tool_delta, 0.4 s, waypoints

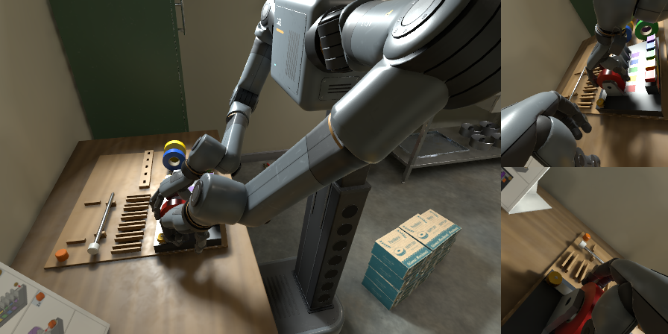R -206 580 614, -1 100 4, -99 0 -16, 86, tips 17 -4 123, 28 98 124, 6 99 124, -14 43 56. L -123 491 421, 0 100 0, 81 0 -58, 32, tips 17 -22 123, 26 -71 125, 6 -72 125, -13 -41 67. Base. Camera 673, 1 56 83, 100 -2 0

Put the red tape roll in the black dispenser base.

R496500485500500500507t499495499i500504500m500504500r500499501 L500500500500500500501t500501500i500499500m500500500r500500499
